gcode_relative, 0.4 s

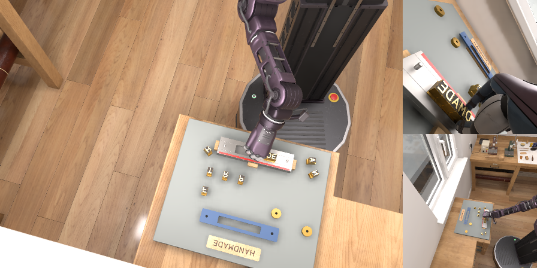R 400 -283 57, -4 -24 -97, 97 -25 2, 8, tips 13 24 104, 13 50 105, 5 38 53, -9 36 47, -18 35 42. Base. Camera 722 -423 1071, -35 0 -94, -2 100 0

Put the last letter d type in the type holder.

G91 G1 X0.0 Y0.3 Z2.8 A0.0 B0.0 C0.0 S24.3
M100 (thumb) 0.5 -14.8 1.0
M100 (index) -0.7 18.1 0.8
M100 (middle) 0.1 -1.0 2.4
M100 (ring) 0.1 -1.2 3.3
M100 (little) -0.3 -0.5 1.5
